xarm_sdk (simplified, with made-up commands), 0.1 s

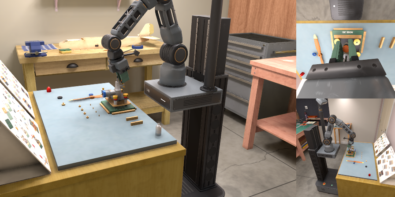R 358 39 162, -34 -6 -94, -16 99 0, 18. Base. Camera 852 1285 550, -42 -84 -34, -90 44 2
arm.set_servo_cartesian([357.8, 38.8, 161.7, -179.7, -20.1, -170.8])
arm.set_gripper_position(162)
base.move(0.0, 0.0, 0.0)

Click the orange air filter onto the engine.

arm.set_servo_cartesian([357.7, 38.9, 157.7, -179.7, -20.1, -170.8])
arm.set_gripper_position(1)
